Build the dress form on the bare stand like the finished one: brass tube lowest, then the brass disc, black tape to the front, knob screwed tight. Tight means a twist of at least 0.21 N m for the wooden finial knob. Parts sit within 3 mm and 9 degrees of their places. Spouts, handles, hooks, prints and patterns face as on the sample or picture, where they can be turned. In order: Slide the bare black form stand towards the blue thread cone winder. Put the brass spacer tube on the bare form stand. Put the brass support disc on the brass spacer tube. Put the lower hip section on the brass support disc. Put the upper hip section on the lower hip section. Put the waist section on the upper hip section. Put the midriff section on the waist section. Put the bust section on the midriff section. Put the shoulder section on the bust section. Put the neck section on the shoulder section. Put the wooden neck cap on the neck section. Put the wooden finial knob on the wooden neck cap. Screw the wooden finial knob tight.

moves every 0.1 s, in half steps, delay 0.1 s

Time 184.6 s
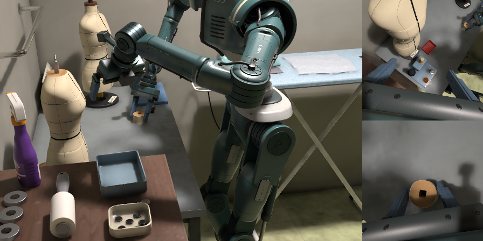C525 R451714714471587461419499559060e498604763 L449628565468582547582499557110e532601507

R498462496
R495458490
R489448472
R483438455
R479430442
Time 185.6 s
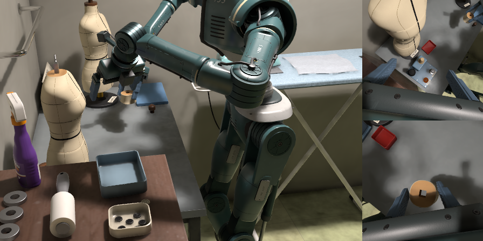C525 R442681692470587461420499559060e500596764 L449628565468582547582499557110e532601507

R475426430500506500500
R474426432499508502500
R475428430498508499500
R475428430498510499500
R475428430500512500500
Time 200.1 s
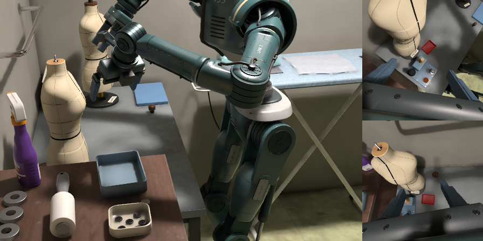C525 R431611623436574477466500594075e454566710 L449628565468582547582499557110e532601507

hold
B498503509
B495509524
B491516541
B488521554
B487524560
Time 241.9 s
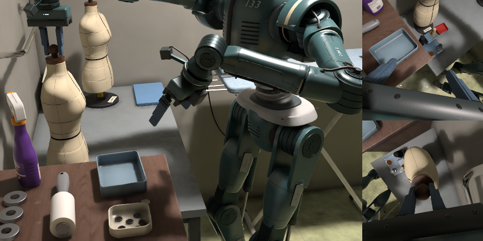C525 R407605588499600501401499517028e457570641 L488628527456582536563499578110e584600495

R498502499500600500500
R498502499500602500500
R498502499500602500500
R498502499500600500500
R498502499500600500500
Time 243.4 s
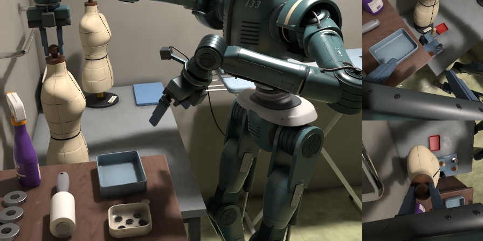C525 R407605587499600501600500507028e457569640 L488628527456582536563499578110e584600495

R499502502500558500500
hold
hold
R500502500500500500500
hold
R500502500500500500511
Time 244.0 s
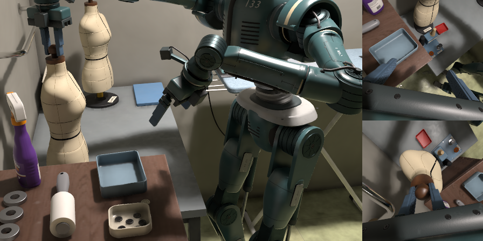C525 R407605587500600501593501462028e457569640 L488628527456582536563499578110e584600495

hold
hold
hold
R500498500500492500500
R500500500500456500500
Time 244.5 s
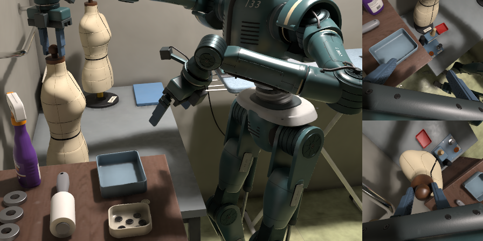C525 R407605588500600501593501462039e457570640 L488628527456582536563499578110e584600495

R500500500500418500500
R500500500500402500500
R500500500500400500500
R500500500500400500500
R500500500500400500500
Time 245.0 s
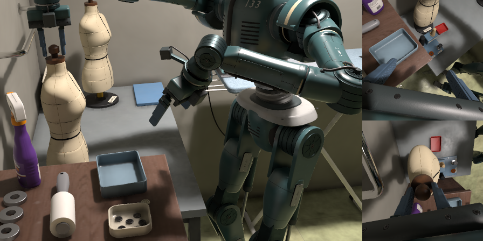C525 R407605588500600501595500532039e457570640 L488628527456582536563499578110e584600495

R500500500500398500500
R500500500500398500500
R500500500500400500500
R500500500500400500500
R500500500500400500500
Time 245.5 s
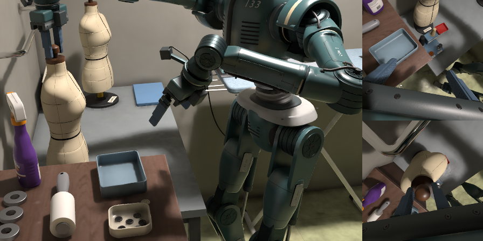C525 R407605588500600501528499596039e457570640 L488628527456582536563499578110e584600495

R500500500500400500500
R500500500500398500500
R500500500500398500500
R500500500500400500500
R500500500500400500500
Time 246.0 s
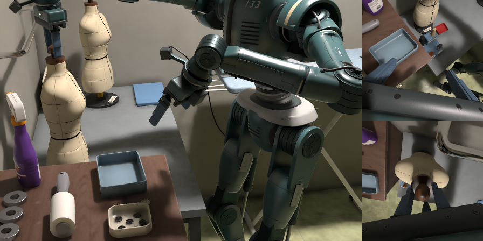C525 R407605588499600501437499577039e457570640 L488628527456582536563499578110e584600495

R500500500500400500500
R499500502498400499500
R499500502498398499500
R500500500500398500500
R501500498500400500500
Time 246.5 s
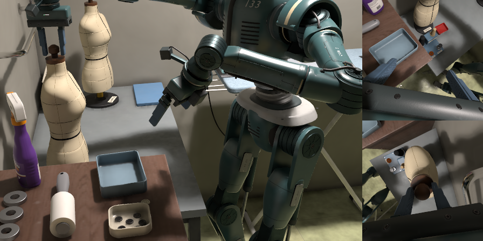C525 R407605588500600501400500492039e456570641 L488628527456582536563499578110e584600495

R500500500500400500500
R500500500500398500500
R498500499500398500500
R498500499500400500500
R500500500499400502500
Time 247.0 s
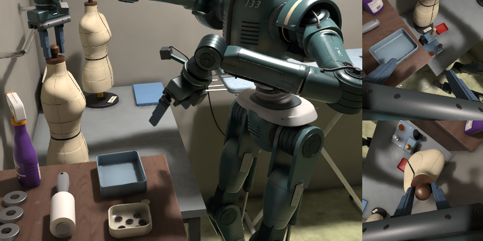C525 R407605588500600501450501413039e457570640 L488628527456582536563499578110e584600495

R500500500499400502500
R500500500500400500500
R500500500500400500500
R500500500500406500500
R500500500502442501500
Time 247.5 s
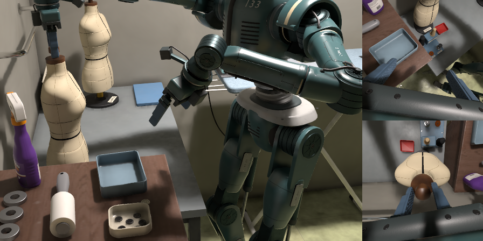C525 R407605588500600500542501409039e457570641 L488628527456582536563499578110e584600495

R500500500502480501500
hold
R500500500500500500461
hold
hold
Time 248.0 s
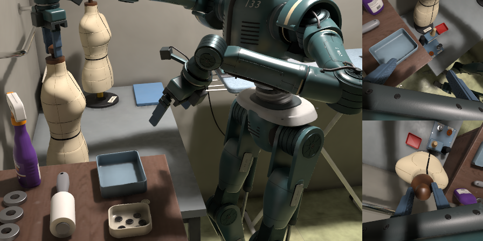C525 R407605588499600501564501423035e457570640 L488628527456582536563499578110e584600495

hold
hold
hold
R500500500500544500500
R500500500500586500500
R500500500500600500500
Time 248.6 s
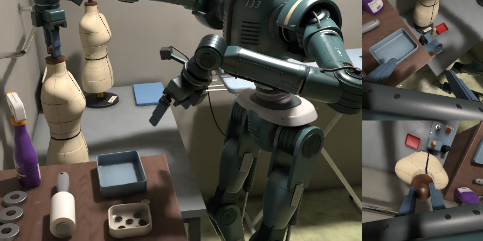C525 R407605587499600501553501415028e457570640 L488628527456582536563499578110e584600495

R500500500500600500500
R500500500500600500500
R500500500500602500500
R500500500500602500500
R500500500500600500500
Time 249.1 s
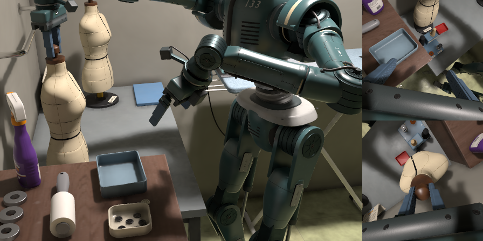C525 R407605588499600501461501408028e457570640 L488628527456582536563499578110e584600495

R500500500500600500500
R500500500500602500500
R500500500500602500500
R500500500500600500500
R500500500500600500500
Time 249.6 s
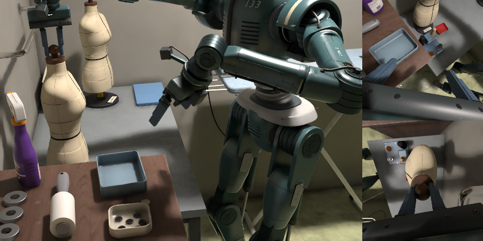C525 R407605588500600501402500480028e457570640 L488628527456582536563499578110e584600495

R500500500500602500500
R498500499500602500500
R498500499500602500500
R498500499500602500500
R498500499500600500500
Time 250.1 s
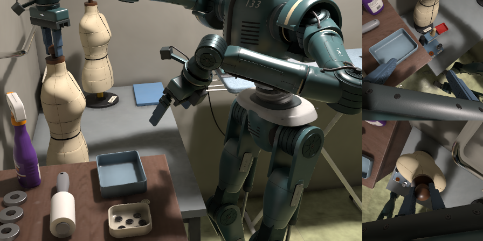C525 R408605588500600501428499569028e457570640 L488628527456582536563499578110e584600495

R498500499500600500500
R498500499500602500500
R498500499500602500500
R497502501500602500500
R497502501500602500500
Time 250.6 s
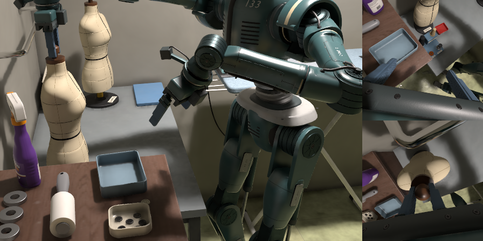C525 R408605587500600501516499599028e457570640 L488628527456582536563499578110e584600495

R497502501500600500500
R497502501500600500500
R499502502500602500500
R499502502500602500500
R499502502500602500500
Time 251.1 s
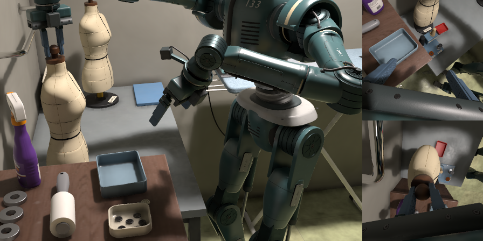C525 R407605587500600500590500543028e457570641 L488628527456582536563499578110e584600495

R499502502500600500500
R499502502500594500500
R499502502500560500500
hold
hold
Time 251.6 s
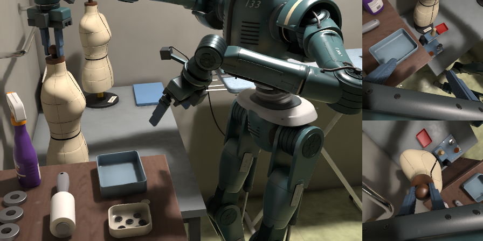C525 R407605587499600500593501463028e456570641 L488628527456582536563499578110e584600495

hold
R499502502501500498511
hold
hold
hold
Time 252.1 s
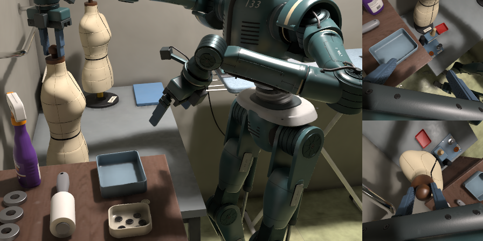C525 R407606588500600501592500461039e457570640 L488628527456582536563499578110e584600495

R501498498499476502500
R501498498499434502500
R500500500500408500500
R500500500500400500500
R501500498500398500500
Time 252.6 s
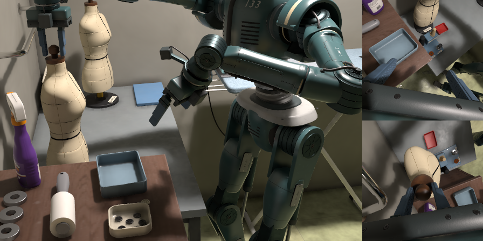C525 R407605588500600501600500502039e457570641 L488628527456582536563499578110e584600495

R500500500500398500500
R500500500500398500500
R500500500500400500500
R500500500500400500500
R500500500500398500500
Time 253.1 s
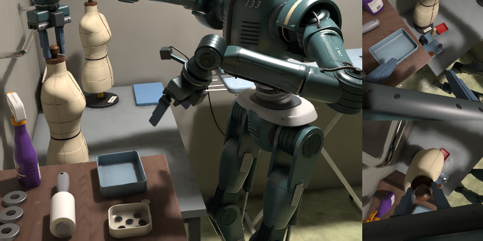C525 R407605588500600501554499584039e457570640 L488628527456582536563499578110e584600495

R500500500499398502500
R500498500499398502500
R499498502500398500500
R500500500500398500500
R500500500500398500500
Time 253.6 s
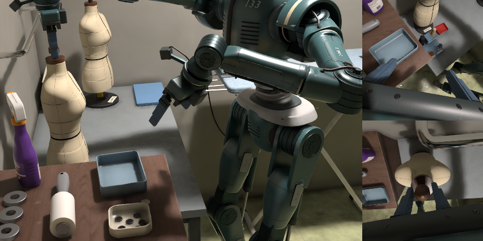C525 R407605588500600501461499592039e457570641 L488628527456582536563499578110e584600495

R500500500500400500500
R500500500500400500500
R500500500500398500500
R500500500500398500500
R500500500500398500500
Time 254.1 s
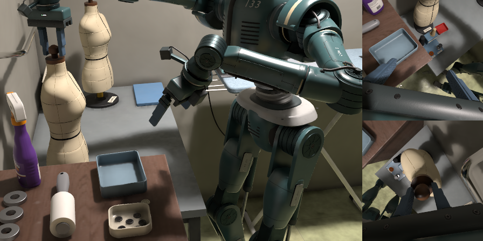C525 R407605588500600501402499520039e457570641 L488628527456582536563499578110e584600495

R500500500500398500500
R500500500500400500500
R500500500500400500500
R500500500500398500500
R500500500501398498500
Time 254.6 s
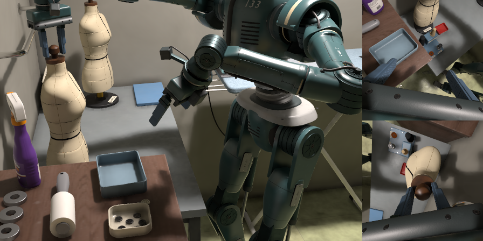C525 R407605588499600501428500430039e457570641 L488628527456582536563499578110e584600495

R500500500501398498500
R498500499498398499500
R499498502498398499500
R499500502500400500500
R500500500500400500500
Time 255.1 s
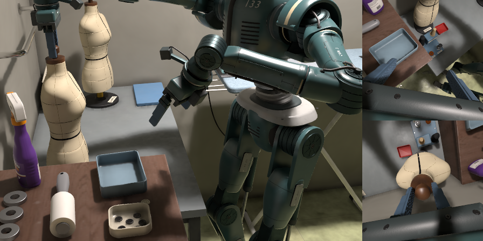C525 R407605588500600501518501402039e457570640 L488628527456582536563499578110e584600495

R501500498500422500500
R501500498500462500500
R500500500
hold
R500500500500500500461
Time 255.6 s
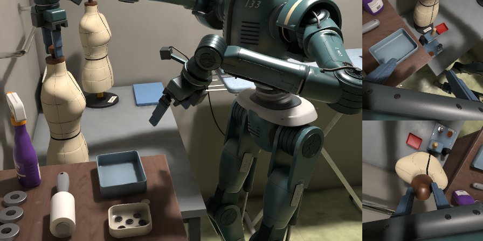C525 R407605588500600501567501426039e457570640 L488628527456582536563499578110e584600495

hold
hold
hold
hold
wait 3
R499500502500546500500
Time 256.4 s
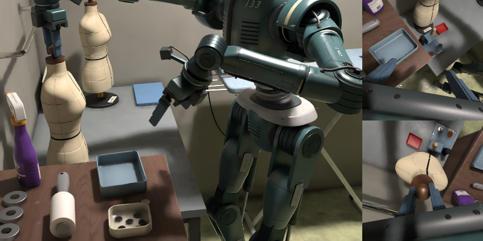C525 R407605588500600501567501426028e457570640 L488628527456582536563499578110e584600495

R500500500500592500500
R500500500500606500500
R500500500500606500500
R500500500500606500500
R500500500500608500500
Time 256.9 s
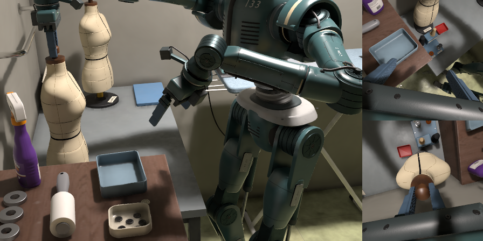C525 R407605588500600501499501400028e457570640 L488628527456582536563499578110e584600495

R500500500500608500500
R500500500500606500500
R500500500500606500500
R498500499500608500500
R498500499500608500500
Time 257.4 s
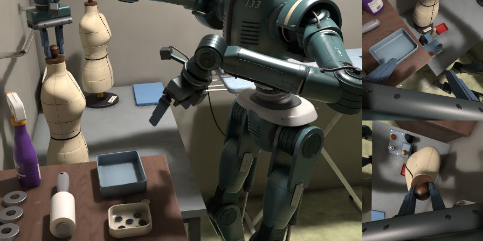C525 R407605588500600500415500448028e457570641 L488628527456582536563499578110e584600495

R498500499500608500500
R498500499500608500500
R498500499500608500500
R498500499500608500500
R498500499500608500500
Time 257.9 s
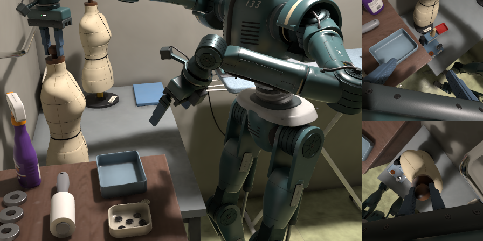C525 R407605588500600501411499546028e457570641 L488628527456582536563499578110e584600495

R498500499500608500500
R497500501500608500500
R497500501502608501500
R497500501502600501500
R498500499500562500500
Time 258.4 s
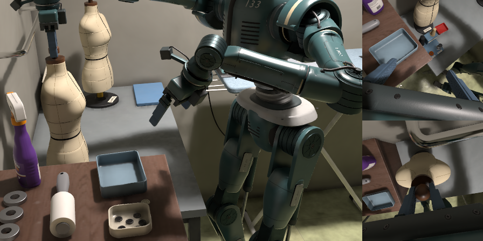C525 R407605587500600501492499600028e457570640 L488628527456582536563499578110e584600495

R498500499500524500500
hold
hold
R500500500500540500500
R500500500500580500500
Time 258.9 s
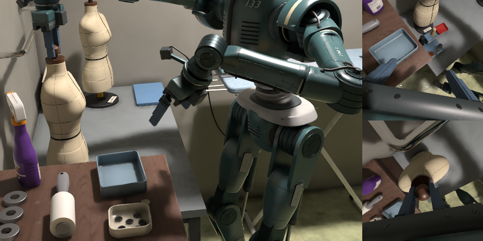C525 R407605588500600501520499598028e457570640 L488628527456582536563499578110e584600495

R500500500500594500500
R500500500500596500500
R500500500500596500500
R500500500500594500500
R498500499500596500500
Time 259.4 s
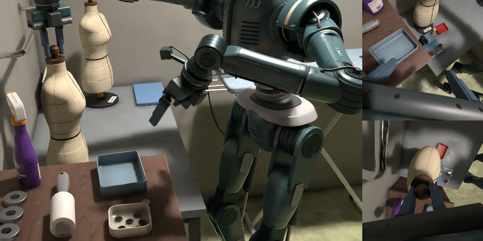C525 R407605588499600501586500552028e457569641 L488628527456582536563499578110e584600495

R498502499500596500500
R498502499500596500500
R498502499500590500500
R499502502500556500500
R499502502
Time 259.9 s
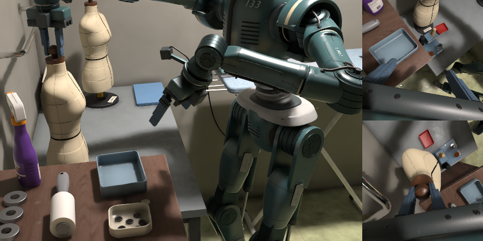C525 R407605587499600501595501468028e457569640 L488628527456582536563499578110e584600495

hold
R499502502500502500500
hold
hold
R499502502502502501514
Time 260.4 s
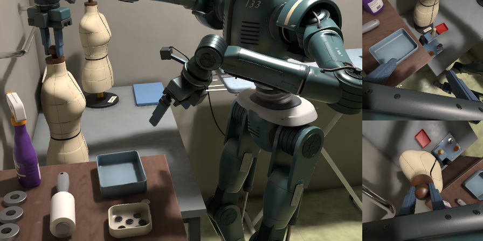C525 R407605587499600501592501460028e457569641 L488628527456582536563499578110e584600495

hold
R500500500500500500500
R501498498
R501498498500492500500
R501500498500454500500
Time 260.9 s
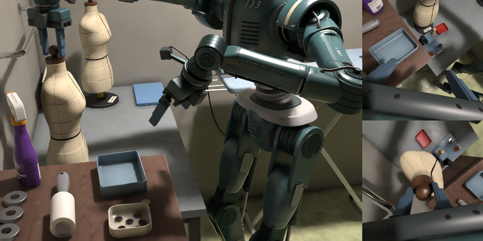C525 R407605588499600501591501459042e457569641 L488628527456582536563499578110e584600495

R500500500500416500500
R500500500500398500500
R500500500500394500500
R498500499501392498500
R498500499501394498500
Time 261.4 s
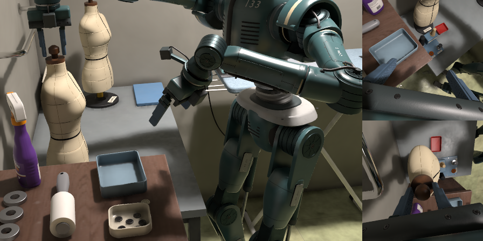C525 R407605588499600501595501532042e457570641 L488628527456582536563499578110e584600495

R500500500500394500500
R499500502500394500500
R499500502500394500500
R501498498500400500500
R500488500500432500500
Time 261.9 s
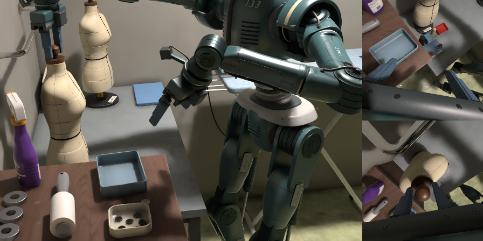C525 R407605588499600502523499597042e457569640 L488628527456582536563499578110e584600495

R500474500500468500500
R500462500500482500500
R502456504500482500500
R507466519500480500500
R516480536500480500500
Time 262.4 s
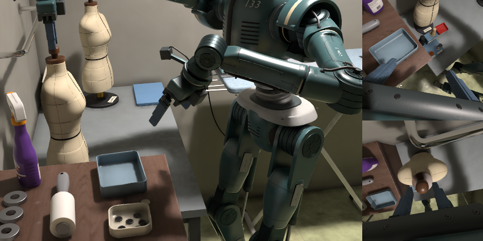C525 R407598588499600501484499599042e460565636 L488628527456582536563499578110e584600495

R520488552500478500500
R529492567500472500500e470498610
R536506576500466500500e479490621
R538526575500464500500e490494616
R537544565497464501500e494512605
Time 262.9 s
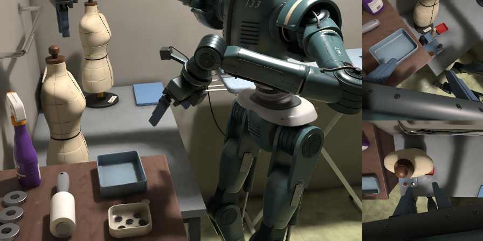C525 R414595603498600501459498591042e453564663 L488628527456582536563499578110e584600495

R533558553495466504500
R529568541493466507500
R527574533492466509500
R524580526488468512467
R522586521485472512500
